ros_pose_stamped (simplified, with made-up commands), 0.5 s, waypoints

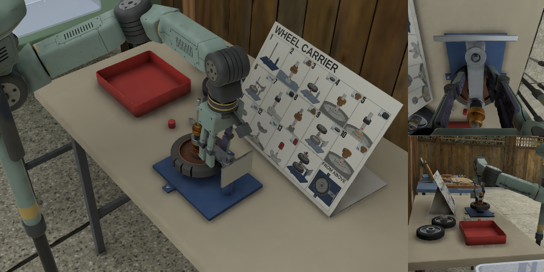R 368 -512 115, 3 10 -99, -94 35 0, 42. Base. Camera -391 -926 915, 65 38 -66, 51 -86 0
pose: {position: {x: 0.3682, y: -0.5120, z: 0.1147}, orientation: {x: -0.568, y: 0.821, z: 0.030, w: 0.042}}
gripper: {position: 0.0423}
base: {forward: 0.0000, left: 0.0000, turn_left: 0.000}

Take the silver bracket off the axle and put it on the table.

pose: {position: {x: 0.3682, y: -0.5120, z: 0.1155}, orientation: {x: -0.568, y: 0.821, z: 0.030, w: 0.042}}
gripper: {position: 0.0000}
base: {forward: -0.0001, left: 0.0001, turn_left: 0.000}
